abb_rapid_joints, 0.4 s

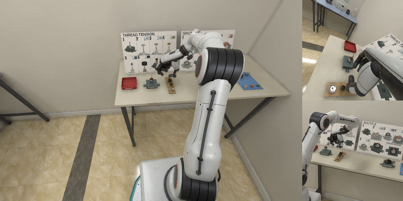R joints 17 33 76 14 89 -118, 677 -35 94, -8 6 -99, 42 91 2, 17, tips 24 40 155, 24 94 157, 9 62 105, -14 57 93, -30 56 84. Torso joints 440. Camera 18 146 642, 64 -8 -77, -12 -99 0
MoveAbsJ [16.6,32.9,76.0,13.9,88.9,-118.4], vmax, fine, tool0;
g_MoveTo 16.8;
Set_thumb [23.9,39.5,154.6];
Set_index [24.1,93.8,156.5];
Set_middle [8.8,61.5,105.0];
Set_ring [-14.4,57.4,93.3];
Set_little [-30.4,55.6,84.3];
Set_torso [440.0];

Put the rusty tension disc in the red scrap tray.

MoveAbsJ [9.4,32.7,74.0,15.5,85.5,-110.1], vmax, fine, tool0;
g_MoveTo 16.3;
Set_thumb [23.9,39.6,154.6];
Set_index [23.8,93.7,156.4];
Set_middle [8.6,61.7,104.6];
Set_ring [-14.5,58.0,92.7];
Set_little [-30.3,56.2,83.6];
